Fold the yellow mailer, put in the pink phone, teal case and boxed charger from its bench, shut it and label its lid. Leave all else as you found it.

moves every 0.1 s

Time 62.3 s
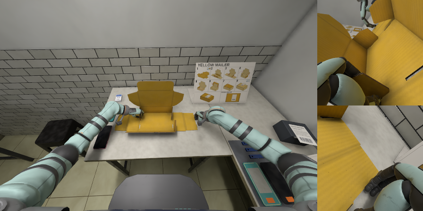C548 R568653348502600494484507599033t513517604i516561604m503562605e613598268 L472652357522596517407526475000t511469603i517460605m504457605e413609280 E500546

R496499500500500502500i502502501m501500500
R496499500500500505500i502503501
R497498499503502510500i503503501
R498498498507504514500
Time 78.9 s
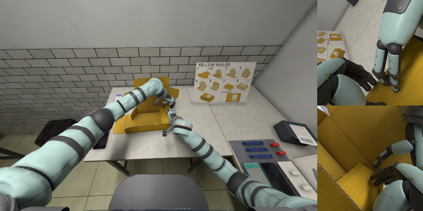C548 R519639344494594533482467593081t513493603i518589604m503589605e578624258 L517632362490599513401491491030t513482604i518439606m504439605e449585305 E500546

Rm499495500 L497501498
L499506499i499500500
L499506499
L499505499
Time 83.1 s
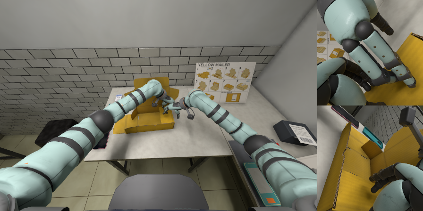C548 R522631345497600503406496533069t513496605i518587605m504569605e595599286 L517634363491599513401492491030t513482604i518441605m504439605e448587305 E500546

R499502504499477498500m500495500 Li501489502
R499502503499479498500m500495500e486494513
R499507503499482498500m500495500
R499516502499484498500m500495500 Li501489502
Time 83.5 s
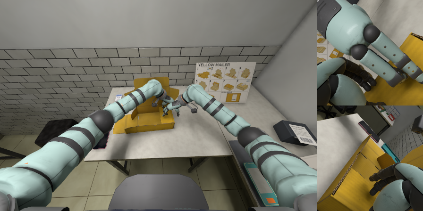C548 R521633347499600500400499501067t513495605i518587605m504563605e589596292 L517634363491599513401492491030t513482604i518440605m504439605e448587305 E500546

R499522502500489499500m500495500 Li501488502
R500524501500495499500m500495500
R501523500m500496501
R501520500t500507501i500496501m500499500
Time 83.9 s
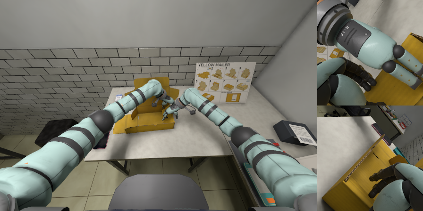C548 R521642347500600500401500490064t513495605i518587605m504557605e585598293 L517634363491599513401492491030t513482604i518440605m504439605e449587305 E500546

R502515500500501500500
R502511501t500507501i500496501m500499499
R502508501m500498499 Li501488501
R503506501
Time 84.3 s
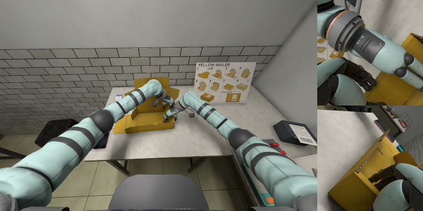C548 R521648347500600500400500490055t513503606i518582606m504557605e583600292 L517634363491599513401492491030t513482604i518440605m504439605e448587305 E500546

R503504500i500499500m500498500
R502502500t500501500
Rt500502500i500499500m500498500
R502500501t500503500i500498501m500497500 Li501487501
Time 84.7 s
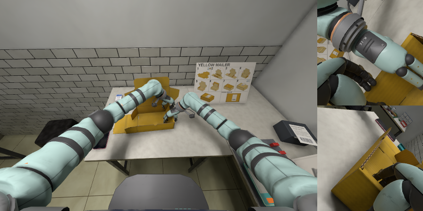C548 R522649347500600500400500491052t513504606i518581606m504557605e583601291 L517634363491599513401492491030t513482604i518440605m504439605e449587305 E500546

R502501501t500504500i500497501
R502501500t500505500i500497501m500496499
R503501500t500505500i500496500
Rt500505500i500497500m500496499
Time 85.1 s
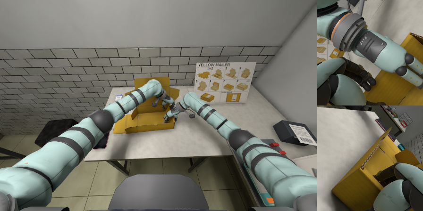C548 R523649347500600500400500490045t513509606i518577607m504556605e584601291 L517634363491599513401492491031t513482604i518438605m504439605e449587305 E500546

R503501501t500505500i500496500m500494499
Rt500506499i500496500m500493499 Li501489501
Rt500506499i500496500
Rt501514496i500488497m500484497 Li501490501
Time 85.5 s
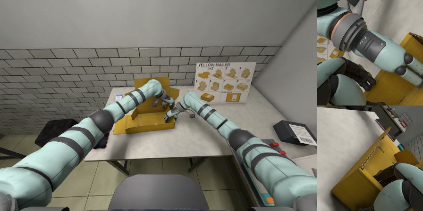C548 R523649347500600500400500490036t513516605i517572607m504555605e584601291 L517634363491599513401493491031t513482604i518438605m504439605e449587305 E500546

Rt501513496i500488497m500484497
Rt501513496i500490497m500483496 Li501491502
Rt501514496i500495499m501483495
Rt501515496i500497500m501482494 Li501492501
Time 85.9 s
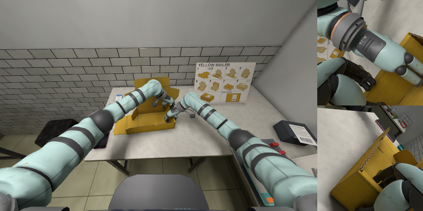C548 R523649348499600500401499490026t513518604i517559604m503553607e584601291 L517633363491599513401493491031t513482604i517438606m504439605e449587305 E500546

Rt502516496i500498500
Rt501517496i500498500
Rt502518495i500497499m501481492 Li501492501
hold
Rt502520494i500498499m501480491 Li501493501
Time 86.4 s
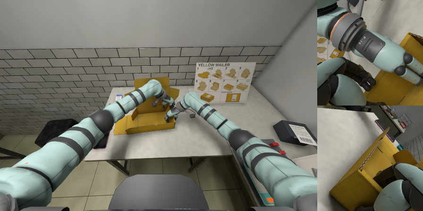C548 R523649348499600500401499490023t514519604i517555604m505553608e584601291 L517634363492599513401493491031t513482604i517438605m504439605e449587305 E500546

L499507500500499503500
R505502500500499499500t501521494i500498500m498479491 L500505499500498503500i501493501
R506502499500497499500t500523493i499498500m496479490 L500504499500498502500
L501502499500498502500i501494501
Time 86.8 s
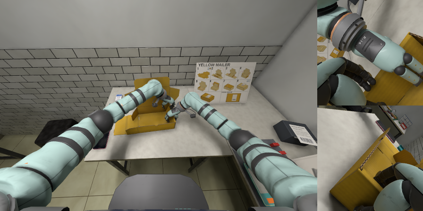C548 R523649347498600501401498488022t513519604i517554603m502554608e584601291 L517633362491599513401492489032t513482604i517436606m504439605e448587305 E500546

R504502501499499498500t502524492i500497499m502477489 L501502499
R504502501 Li502498501
R504502500t502524491i500495499m502477489 Li501499500
Li501500500
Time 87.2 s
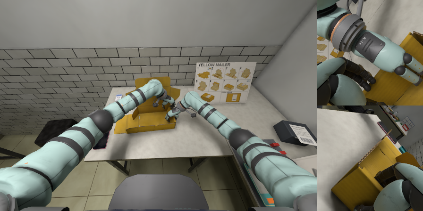C548 R524649347499600500401499486021t514521604i517554603m504554608e584600291 L518633362490599513401491488033t513482604i518435606m504439605e448586304 E500546

Rt501526490i500494498m501476488 Li501501500
L500502499500500501500i501503500
R504502500 Li501503500
Rm501475487 Li501504500
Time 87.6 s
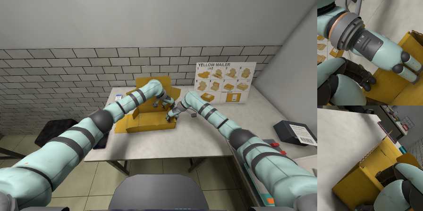C548 R524649347499600500401499486018t514522604i517552603m503551607e584600291 L517634362489599513401491487032t513482604i519437606m504439605e448587304 E500546

L500500499i499503499
Rt502532486i500489496m502473487
L499498498
L498498497
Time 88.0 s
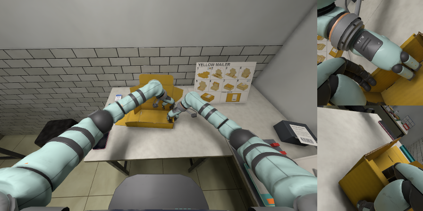C548 R524649347500600500401500487003t516529602i518546601m503541605e583600290 L517634361489599513401490487030t513482604i518440605m504439605e448587304 E500546

Rt500526488i499493498m502481489
Ri499492497m502483490
Rt496525488i500491496
Ri500491496
Rt497516494i500494498m501490494
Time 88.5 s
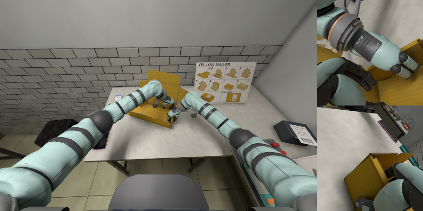C548 R524649347500600500401500487002t518529603i517547602m503539605e583600290 L517634361489599513401490487030t513482604i518440605m504439605e447587304 E500546

Rt499503499i499499500m500498499
Rt500499500i500501500m500501500
Rt500499500i500502500m500501500
Rt499499500i500502500m500502500
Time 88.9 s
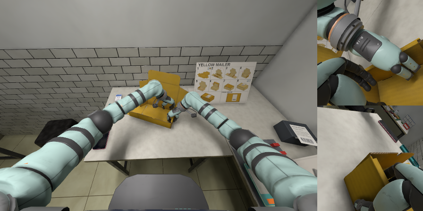C548 R524649347500600500401500487006t518527603i517549602m503541606e584600290 L517634361489599513401490488030t513482604i518440605m504439605e447587304 E500546

Rt499498499i500503500m500502499
Rt498494500i500509501m500511500
Rt496493501i501512502m500514499
Rt496495502i501509503m500514500
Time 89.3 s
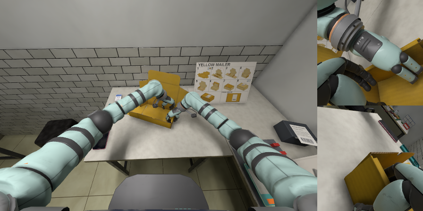C548 R524649347500600500401500487022t516521603i517559604m503553605e583600290 L517634361489599513401490488030t513482604i518440605m504439605e447587303 E500546

Rt497500501i501504502m500507500
Ri500499501 L499497498
Rt499502500i500497500 L499494498
Ri500496500 L498491497
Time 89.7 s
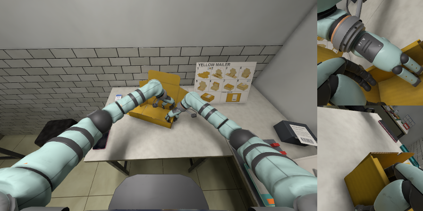C548 R524649347500600500401500487024t513522604i518559605m503557605e583600290 L517633361489599513401490487030t513482604i518440605m504439605e447587304 E500546

L498489496
R499499499500503500500i500499500 L498490497
R500498499500509500500 L499490497
R501498499501514500500 L499491497
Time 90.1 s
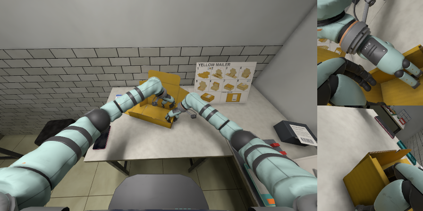C548 R525649347500600500400500496023t513522604i518557605m503557605e585601289 L516629360489599513401490487030t513482604i518440605m504439605e445586304 E500546

R500498500501515500500
R501498500500516500500
R501498500500516500500
R500498499500516500500
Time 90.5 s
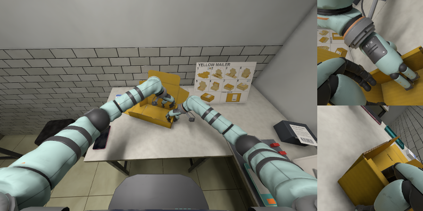C548 R525649347500600500402500520023t513522604i518557605m503557605e588603285 L516628360489599513401490487030t513482604i518440605m504439605e444586304 E500546

R500498500500516500500
R500498500500513500500
R500498499
hold
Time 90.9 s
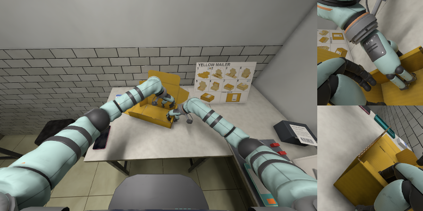C548 R525649347500600500406500535023t513522604i518557605m503557605e590604283 L516628360489599513401490487030t513482604i518440605m504439605e444586304 E500546

R500499499500500500500
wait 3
R499499498
R499499497
hold
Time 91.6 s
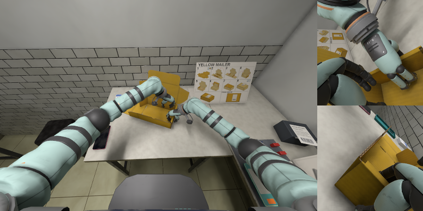C548 R525649347500600500406500535023t513522604i518557605m503557605e591605283 L516628360489599513401490488030t513482604i518440605m504439605e444586304 E500546

R500498499
hold
Ri500499500m500499500
Rt499504500i500496500m500495500
hold
Rt500504500i500496500m500495500
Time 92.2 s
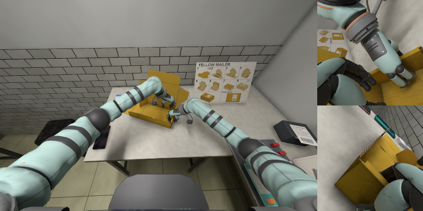C548 R525649347500600500406500535016t512525604i518554605m503553605e591604283 L516628360489599513401490488030t513482604i518440605m504439605e444586304 E500546

R500499498t500503500i500496500m500495500
R500499498500501500500t500503500i500496500m500495500
Rt500503500i500496500m500495500
Rt500504500i500495500m500495500
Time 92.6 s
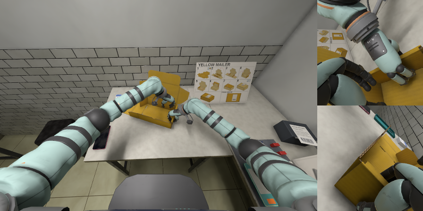C548 R525649347500600500407500536009t513527604i518549605m503548606e591605282 L516628360489599513401490488030t513482604i518440605m504439605e445586304 E500546

Rt500499500i500495500m501500500
Ri500495500m500501499
Rt500505499i500498499m500497499
Rt502520493i499490495m500492497
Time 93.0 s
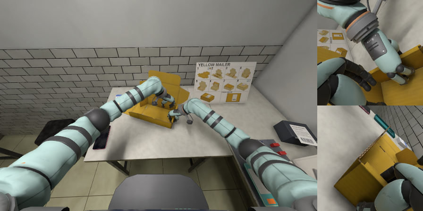C548 R526649347500600500407500536007t513527604i518546605m503547605e591605282 L516628360489599513401490487030t513482604i518440605m504439605e445586304 E500546

Rt504532485i499482491m501488495
Rt505535480i498479488m501487493 L500498498
R501499496501498500500t505534481i499479488 L501498496
R504499493501495500500i499478488m500487493 L504498493499499499500
